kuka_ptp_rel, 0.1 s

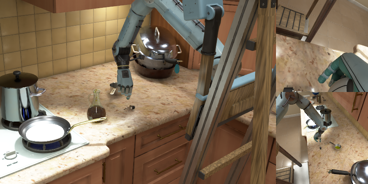R joints -20 48 -12 104 -152 -54 15, 657 56 1011, 16 -12 -98, -88 43 -20, 12, tips 15 28 124, 15 65 125, 7 44 74, -10 40 66, -21 40 59. Torso joints 830. Camera -617 1159 1810, 67 -62 -42, -66 -75 6

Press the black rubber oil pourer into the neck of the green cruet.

PTP_REL {A1 -2.86, A2 1.33, A3 -2.64, A4 -0.44, A5 -0.41, A6 -0.06, A7 -1.99}
GRIP(11.8)
